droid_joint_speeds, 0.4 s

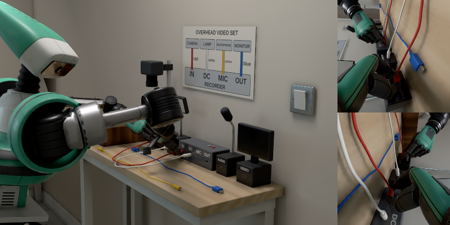R joints 113 12 -116 81 53 -18 0, 647 120 897, 75 3 -66, -1 100 4, 6, tips 16 32 124, 16 61 125, 7 45 63, -10 43 56, -22 42 51. L joints 91 68 -87 82 135 -40 -119, 651 316 898, 73 -5 -68, 3 100 -4, 4, tips 18 -35 123, 16 -63 126, 7 -45 63, -10 -43 56, -22 -42 51. Torso joints 185. Base. Camera -298 -1301 1351, 53 83 -18, 84 -54 0

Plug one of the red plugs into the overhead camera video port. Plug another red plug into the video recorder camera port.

[0.01, -0.02, -0.03, -0.04, 0.05, 0.03, -0.03, 1.00, 0.000, 0.000, 0.000, 0.000, 0.000, 0.000, 0.000, 0.000, 0.000, 0.000, 0.000, 0.000, 0.000, 0.000, 0.000, -0.01, -0.02, 0.01, -0.03, 0.00, -0.01, -0.01, 1.00, 0.004, 0.000, -0.001, 0.001, 0.000, 0.003, 0.000, 0.000, 0.000, 0.000, 0.000, 0.000, 0.000, 0.000, 0.000, 0.000, 0.000, 0.000, 0.000]
